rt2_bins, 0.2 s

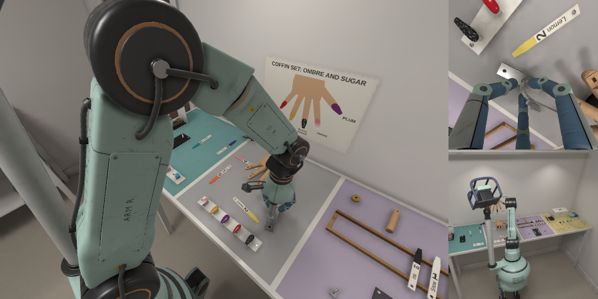R 355 -92 890, -1 0 -100, 95 30 -1, 23, tips 0 -20 147, 17 10 146, -17 10 146. Base. Camera 22 -243 1449, 51 55 -66, 69 -72 -6

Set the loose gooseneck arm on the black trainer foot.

0 128 128 127 128 128 128 211 128 128 128 128 128 128 128 128 128 128 128 128
